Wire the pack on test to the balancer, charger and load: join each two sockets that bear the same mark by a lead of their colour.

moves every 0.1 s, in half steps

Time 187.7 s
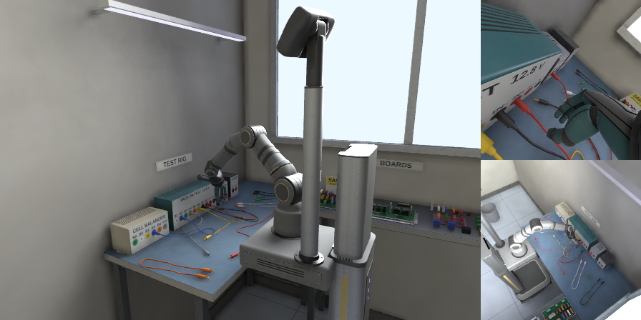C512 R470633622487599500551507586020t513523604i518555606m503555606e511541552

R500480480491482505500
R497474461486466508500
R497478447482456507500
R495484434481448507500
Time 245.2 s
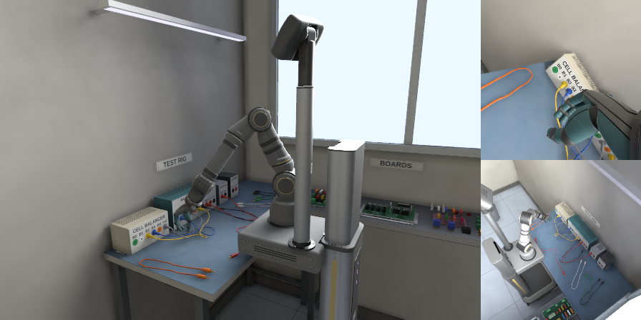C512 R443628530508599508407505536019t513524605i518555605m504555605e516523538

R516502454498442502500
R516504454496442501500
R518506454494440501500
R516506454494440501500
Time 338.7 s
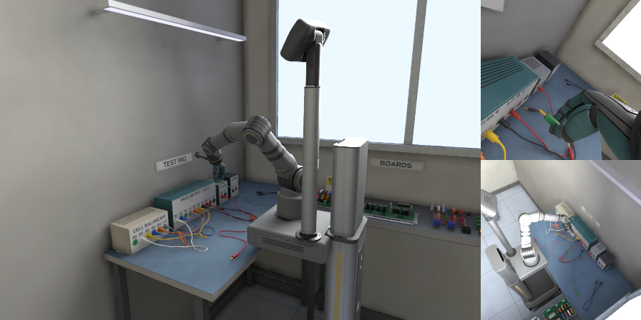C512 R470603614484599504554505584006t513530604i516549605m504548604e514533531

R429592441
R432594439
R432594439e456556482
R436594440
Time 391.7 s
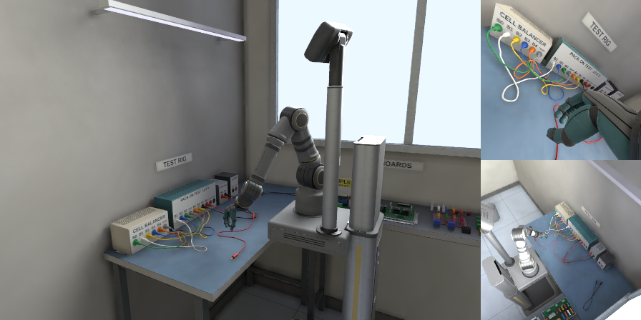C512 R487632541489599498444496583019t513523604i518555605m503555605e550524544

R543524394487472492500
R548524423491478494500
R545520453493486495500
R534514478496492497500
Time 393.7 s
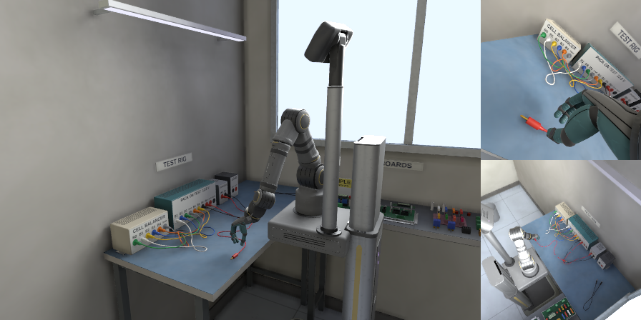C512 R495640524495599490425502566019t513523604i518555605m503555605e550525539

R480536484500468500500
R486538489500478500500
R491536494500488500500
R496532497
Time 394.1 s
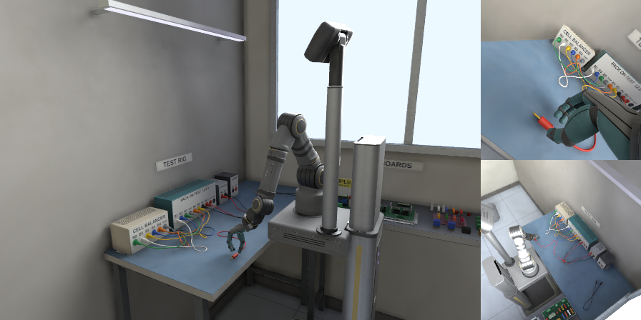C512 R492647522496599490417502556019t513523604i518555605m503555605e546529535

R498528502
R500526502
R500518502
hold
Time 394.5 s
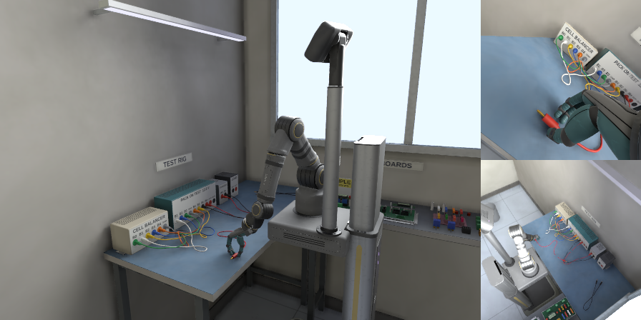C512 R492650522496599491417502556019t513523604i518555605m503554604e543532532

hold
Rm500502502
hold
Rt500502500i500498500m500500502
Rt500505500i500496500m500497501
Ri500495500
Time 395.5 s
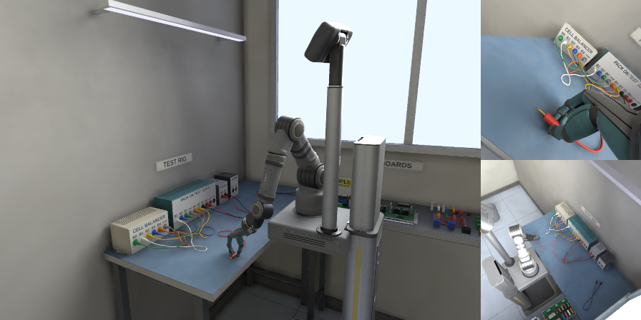C512 R492650523495599491417501556012t513527605i518550606m503553605e543532532

Ri500501499
hold
Rm500496501
hold
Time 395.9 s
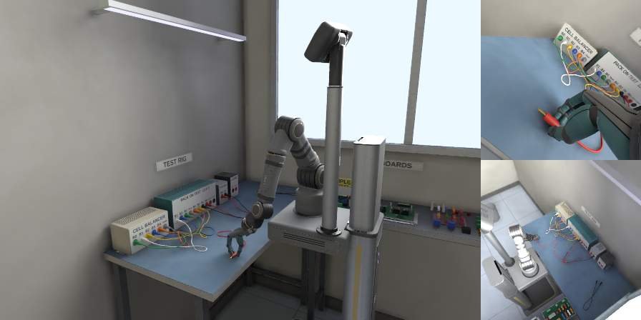C512 R491650523495599491417501556013t512526605i518551605m503552605e543532532

Ri500501500m500495500
Rm500495500
Rm500495500
Ri500501500
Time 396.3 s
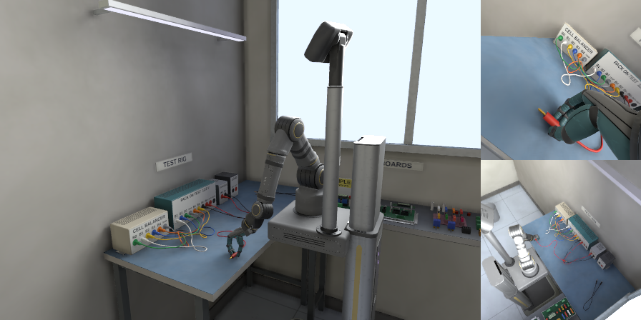C512 R492650523495599491417501556011t512527605i518552605m503548605e543532532

Rm500496501
hold
Rm500496501
Ri500501500m500495500
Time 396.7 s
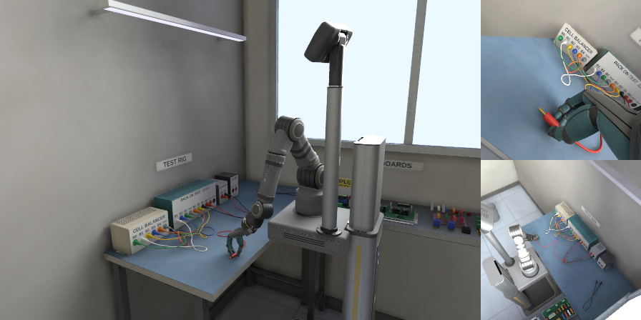C512 R491650523495599491417501556011t512526605i518553605m503547605e543532532

Rt501505499i499499500m500499500
Rt502513496i499494498m500498498
Rt502520492i499489496m501496497
R504502499t502519492i500489496m501493497
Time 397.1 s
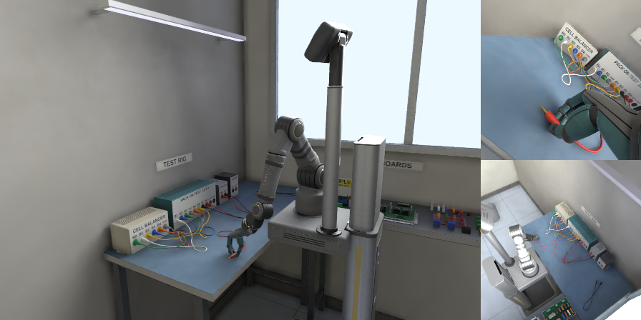C512 R492650522496599491417502556006t513530604i517551604m504547604e543532532

R503486496t501517493i500489496
R499462492t502517493m500493498
R489430482t501515494i499491497m500494498
R481404470498502500500t501512496i499493498m500495498
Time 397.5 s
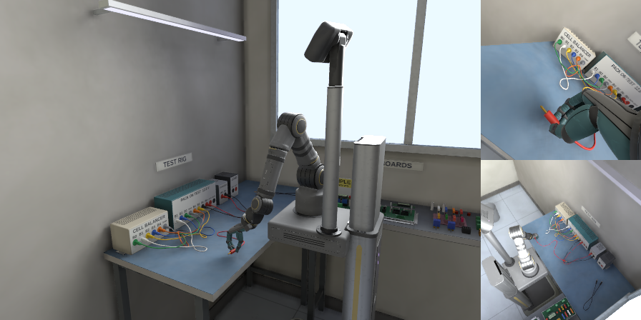C512 R491643520496599490417502556006t513531604i518551605m504547605e546529535

R475392457498504500500
R471390448500506500500
R466394441500506500500
R463398436
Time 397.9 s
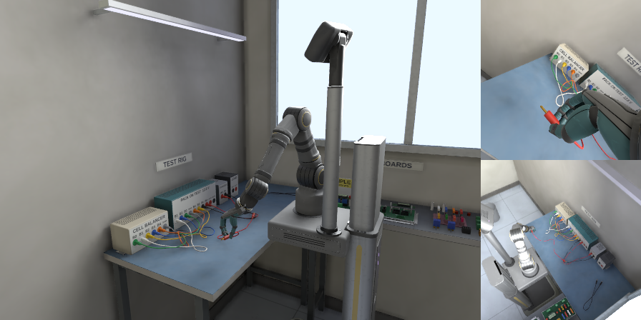C512 R486624510495599490419502559007t513530604i517551605m504547605e552524542

R461402432500504500500
R461402432500506500500
R460404430500506500500
R460406428498506500500
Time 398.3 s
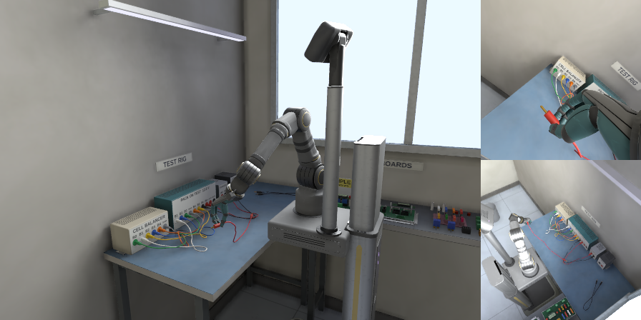C512 R479607498495599490421502561007t513530604i517551605m504547605e551524541

R458410428498506500500t501515495i500491497m500494498
R460414430500508500500t501517493i500490496
R466430441500506500500t502519493i500488496m500493497
R475446455500504500500i499488496
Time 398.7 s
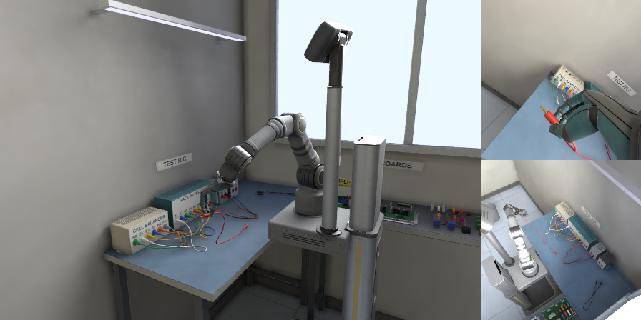C512 R472593486496599491423503564006t513531604i518551605m503547605e546529535

R486470475
R494486491500502502500t502519492m501492496
Rt501516494i499489496m501493497
Rt501513495i500491497
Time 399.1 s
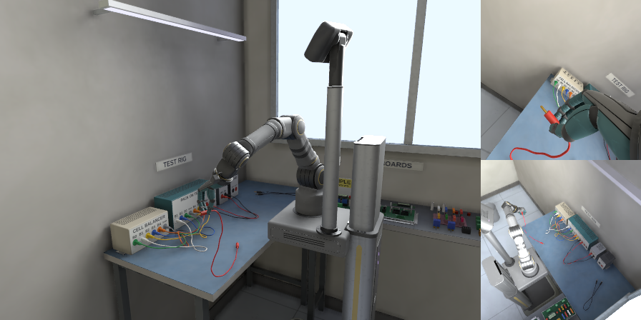C512 R471590483495599491424502565006t513531604i517551605m503547605e545530533

hold
hold
R499476506
R499454516500502500500
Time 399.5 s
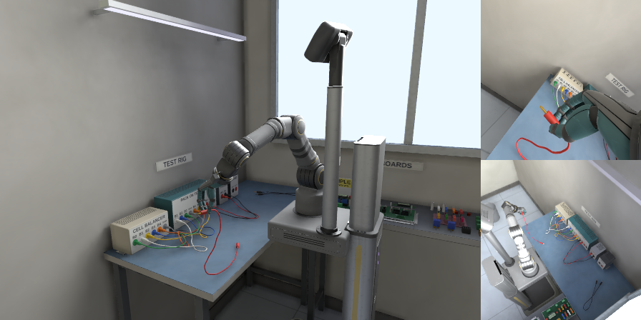C512 R471588484495599491424502565006t513530604i518551605m504547605e545530533

R503432543501512504500
R505430574505522507500
R506444605508530510500
R507466621510534510500
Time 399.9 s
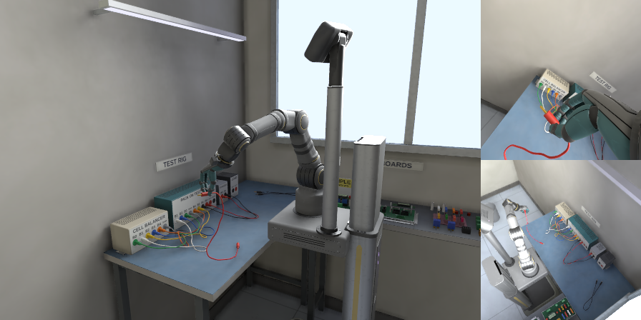C512 R471578494490599494431498573006t513530604i518551605m504547605e549526538

R507490631510536510500t501516494i499490497
R507504633511536508500t502518493i499489496m500493497
R505516635511536508500t502520492i499488495m500492496
R505526631509534506500
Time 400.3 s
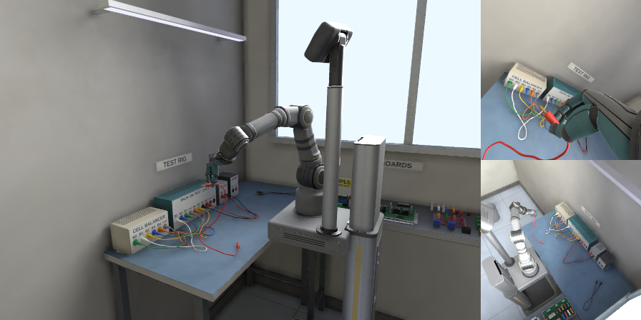C512 R472578520484599504451489587006t513530604i518550605m503547605e554522545

R505532631509534506500
R506536629508534503500
R506538629506534503500t501514495i500492498m501494498
R504542629504532501500t501516494i500491497m501494497
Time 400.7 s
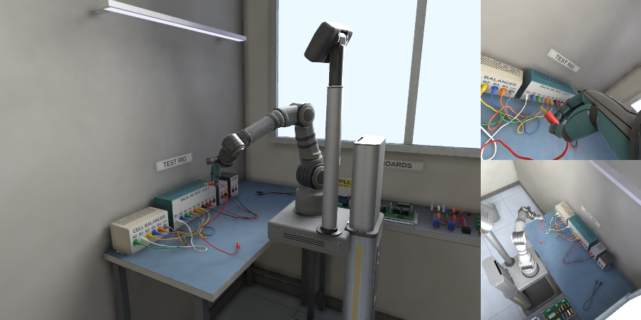C512 R473585543483598511470484594006t513530604i518551605m503547606e557520550

R504544627502532500500t501514495i500492497
R502546626502532500500m500494497
R502550624500532502500
R502552624500532502500
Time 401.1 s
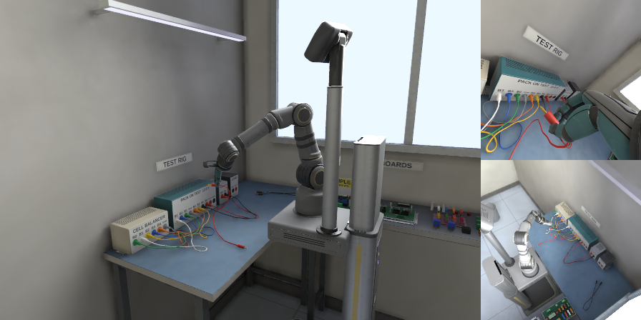C512 R474594565485598515489484598006t513530604i518551605m503547605e555520553

R502554624498532502500t501516494i499491497
R501556622496532501500t501517493i499490496m501493497
R501558622494530501500t502519493i499488496m501492497
R499560620494530501500t502520492e451518503
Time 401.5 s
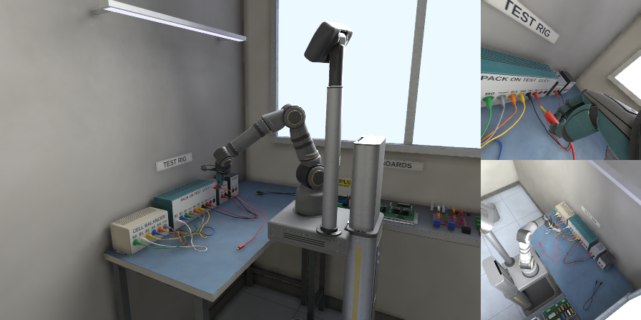C512 R474604586487598515509486599006t513530604i518551605m504547606e549522554

R499562620491530503500m500492496e442524504
R497564619491530503500
R497568617489530504500
R497570617489532504500
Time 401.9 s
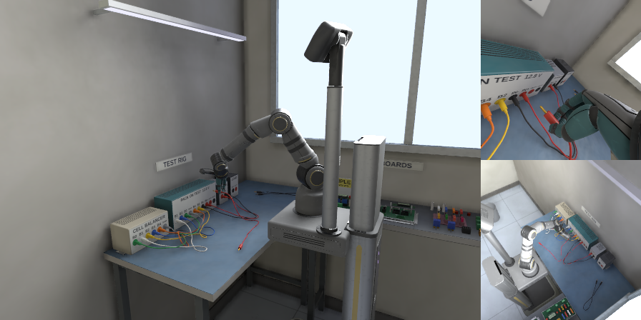C512 R473616607488599511527492596006t513530604i518551605m504546606e538527556

R496574613489532506500
R495578609489530506500
R492582600488528508500
R488582589488526508500
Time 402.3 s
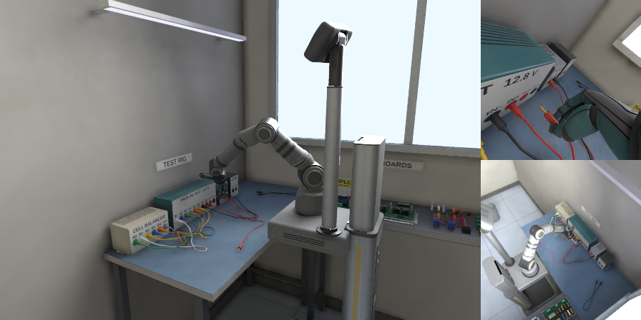C512 R472630625486599506545500589006t513530604i518550605m504546606e526537564

R488570567493522507500
R488554543495516505500
R492536523497510504500
R494522511497506504500t501518493i499489496m500493497
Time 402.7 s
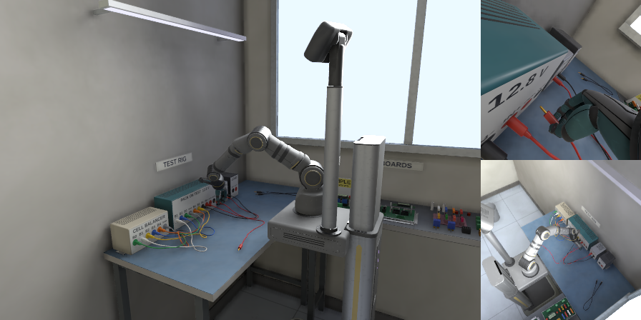C512 R470639633484599504553505584006t513530604i518550605m504546606e519546570

R497512506t501515495i499491497m500494497
hold
hold
hold
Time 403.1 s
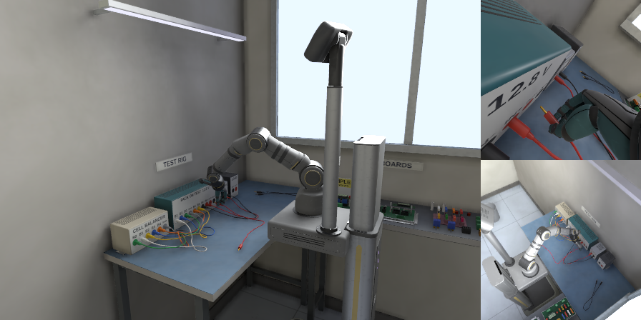C512 R470640633484599504554506584006t513530605i517551605m503546605e518547571

hold
hold
hold
R502498498
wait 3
R496500501499492496500
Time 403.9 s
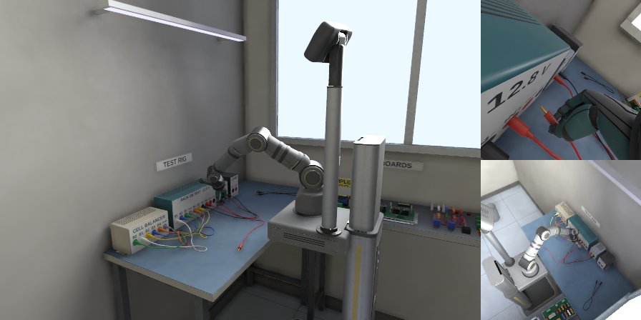C512 R470640633484599504554506584006t513530605i517551605m503546605e518547571

R493500503497484493500
R491500503495478491500
R491500503495480493500
R493500503497484495500
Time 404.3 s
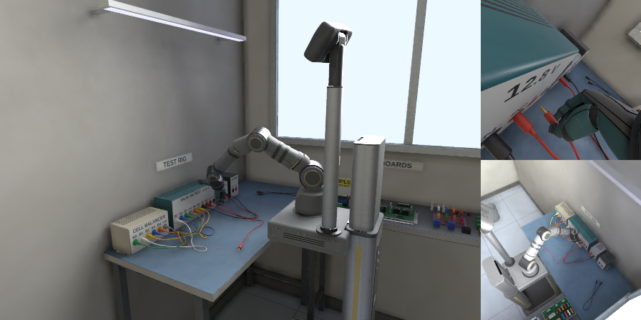C512 R469640633488599500545505589006t513530605i517551605m503546605e518547572

R496500501498488498500
hold
hold
hold
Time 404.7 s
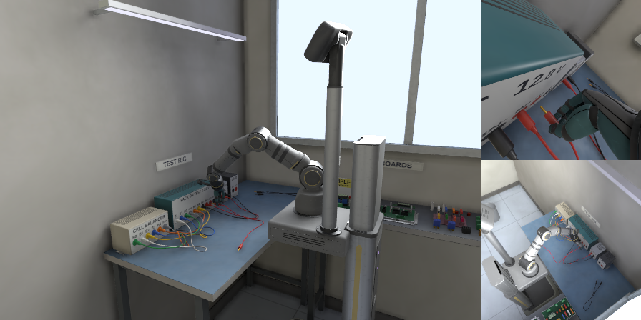C512 R468640633489599499540505591006t513530605i517551605m503546605e519547572

R497498504
R493498505500498500500
R490500508
R488500508
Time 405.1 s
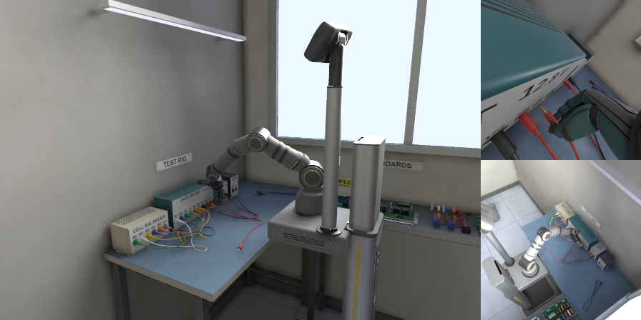C512 R467640634489599499539505592006t513530605i517551605m503546605e518548573

R486500510
R486498510
R488500508
R491500506
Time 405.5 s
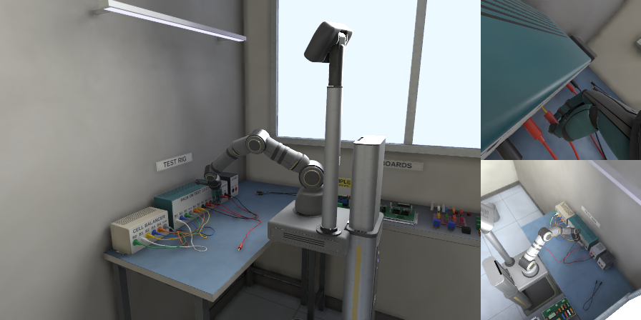C512 R465640635489599499539505592006t514530605i517551605m503546605e517550574

R493498505
R495498503
Rt501517493i500489496m501493497
Rt501519493i500488496
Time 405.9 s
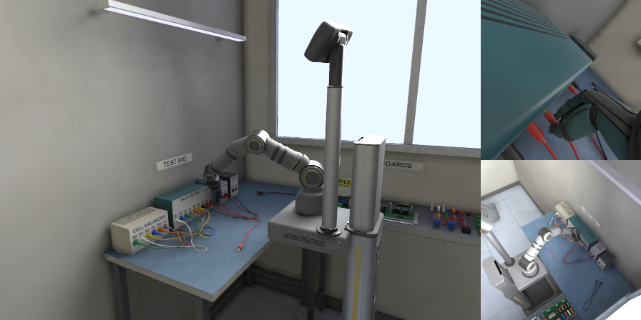C512 R464640635489599499539505592006t513530605i517551605m503546605e517550574

R498500502500500500500t502521491i500487495m501492496
Rt502524490i500485494m500491496
R493498505t503527487i499483493m500490495
R489498506t503528486i499482492
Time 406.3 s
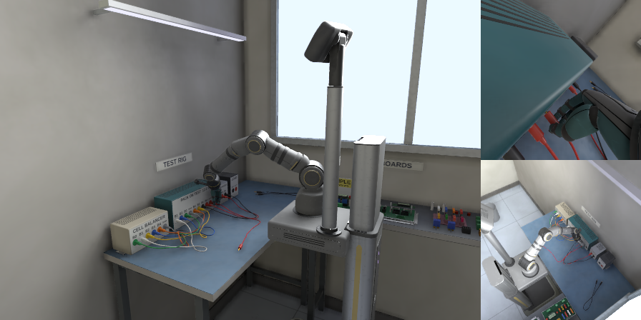C512 R464640635489599499540505592005t513531604i516551605m503546605e517551575

R484498509m501489495
R486498510
R484498509
R484498507
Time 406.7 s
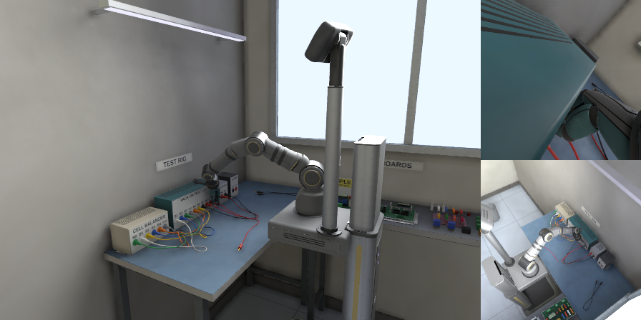C512 R462640636490599499540505592005t512531604i515550605m501546606e516552576

R482498507
R483498505
R484500501
hold
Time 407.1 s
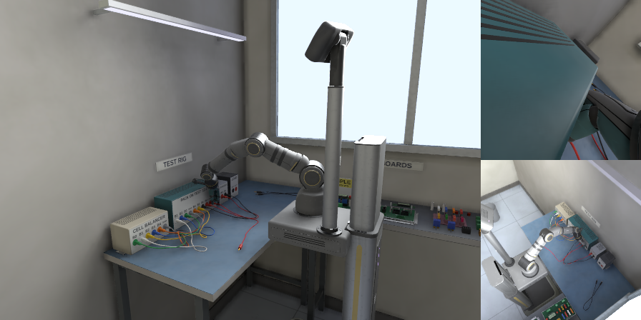C512 R461640637490599499540505592005t511531604i515551605m501546606e516554576

R488502500
R491502503
R496502501
R502500500
